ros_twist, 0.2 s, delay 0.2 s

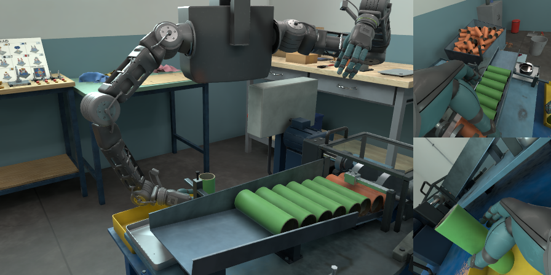R 171 -168 97, -21 96 -20, 98 21 -1, 72, tips 15 3 125, 21 89 125, 4 91 126, -12 90 121. L 411 185 579, -25 -32 -91, -84 54 4, 96, tips 15 12 123, 21 -106 124, 4 -106 125, -13 -107 122. Base. Camera 1273 -561 739, -88 33 -33, 35 94 -1

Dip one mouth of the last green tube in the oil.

right_twist: {linear: {x: -0.001, y: 0.002, z: -0.001}, angular: {x: 0.00, y: 0.00, z: 0.00}}
right_gripper: {position: 0.071}
right_thumb: {thumb_x: 0.000, thumb_y: -0.013, thumb_z: 0.000}
right_index: {index_x: 0.000, index_y: 0.000, index_z: 0.000}
right_middle: {middle_x: 0.000, middle_y: 0.000, middle_z: 0.000}
right_ring: {ring_x: 0.000, ring_y: 0.000, ring_z: 0.000}
left_twist: {linear: {x: 0.000, y: 0.000, z: 0.000}, angular: {x: 0.00, y: 0.00, z: 0.00}}
left_gripper: {position: 0.096}
left_thumb: {thumb_x: 0.000, thumb_y: 0.000, thumb_z: 0.000}
left_index: {index_x: 0.000, index_y: 0.000, index_z: 0.000}
left_middle: {middle_x: 0.000, middle_y: 0.000, middle_z: 0.000}
left_ring: {ring_x: 0.000, ring_y: 0.000, ring_z: 0.000}
cmd_vel: {linear: {x: 0.000, y: 0.000}, angular: {z: 0.00}}
